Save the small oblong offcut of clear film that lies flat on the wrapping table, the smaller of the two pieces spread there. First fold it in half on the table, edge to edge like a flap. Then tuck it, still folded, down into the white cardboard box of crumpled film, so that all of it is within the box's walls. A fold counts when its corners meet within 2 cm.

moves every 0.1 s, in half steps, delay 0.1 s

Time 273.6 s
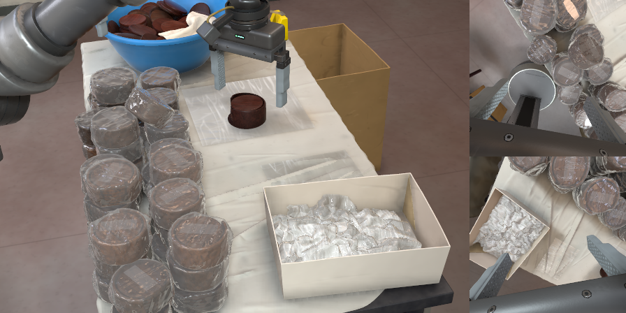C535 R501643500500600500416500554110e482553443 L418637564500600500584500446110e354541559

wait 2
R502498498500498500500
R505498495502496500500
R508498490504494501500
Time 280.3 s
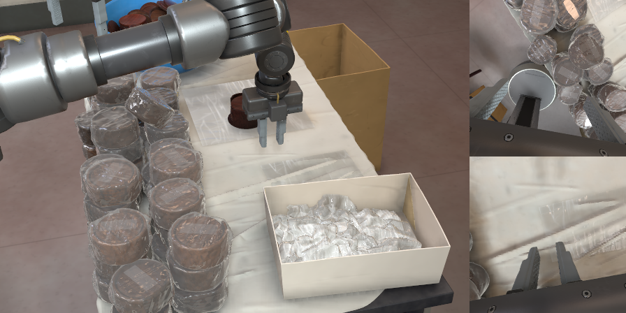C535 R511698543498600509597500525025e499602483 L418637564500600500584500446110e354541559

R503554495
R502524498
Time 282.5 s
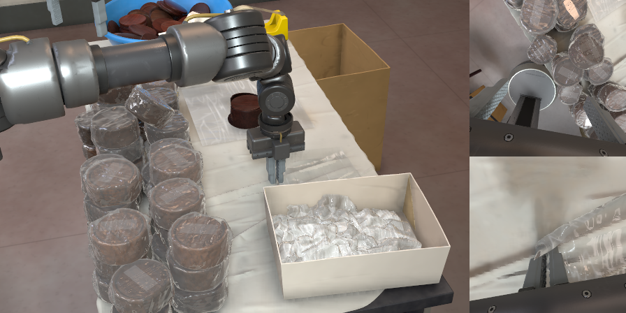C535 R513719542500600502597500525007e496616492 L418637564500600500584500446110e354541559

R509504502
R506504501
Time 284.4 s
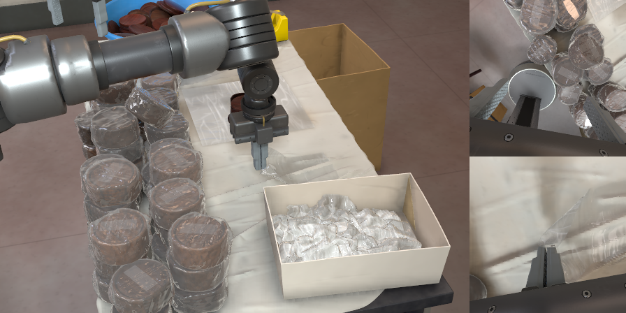C535 R504708542500600502597499526002e498608487 L418637564500600500584500446110e354541559

R469456498507500503500
R473454497509500502500
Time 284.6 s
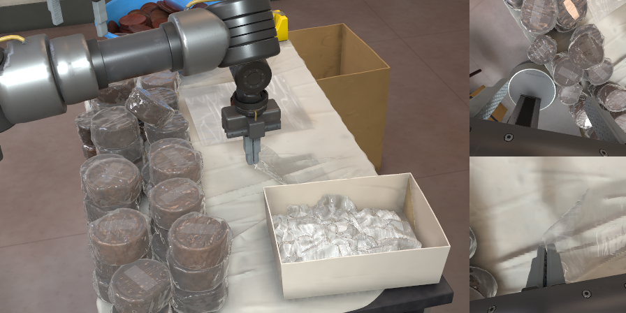C535 R500704541499600504597500525002e499606485 L418637564500600500584500446110e354541559

R475456498509500502500
R477464498507500503500
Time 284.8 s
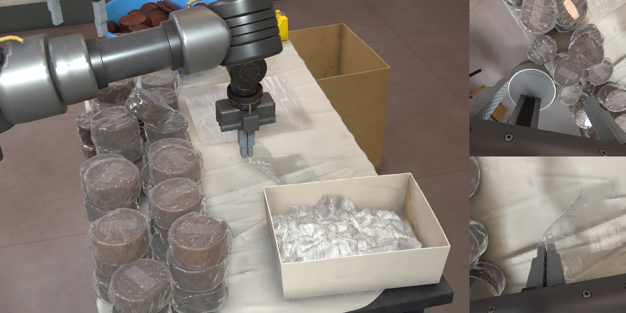C535 R498701541499600506597500525002e499603482 L418637564500600500584500446110e354541559

R486476499
R492488499502500502500
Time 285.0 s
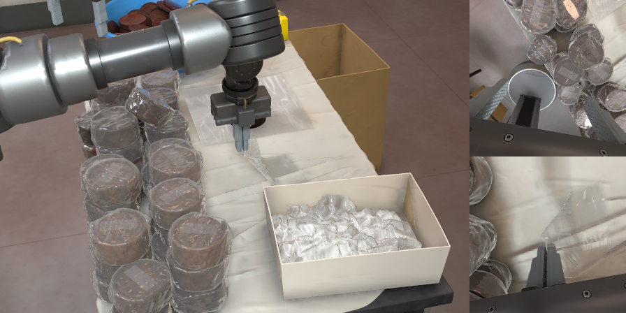C535 R495695541498600509597499525002e500601479 L418637564500600500584500446110e354541559

hold
hold
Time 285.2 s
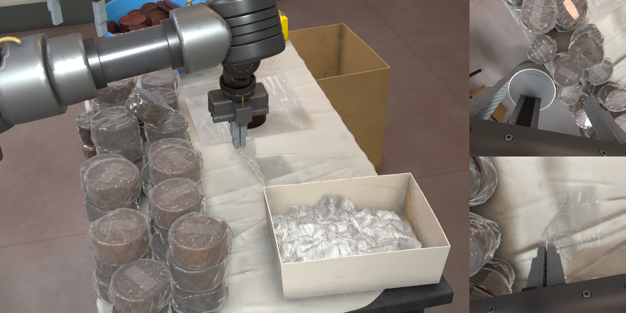C535 R494694541498599510597500525002e500601478 L418637564500600500584500446110e354541559

hold
hold
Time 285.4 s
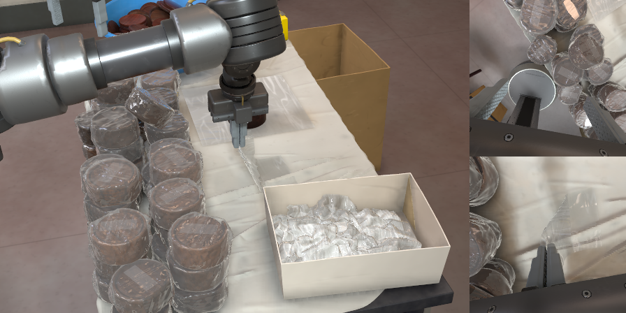C535 R494694541497599510597500525002e500601478 L418637564500600500584500446110e354541559

hold
R502506502
R507510505
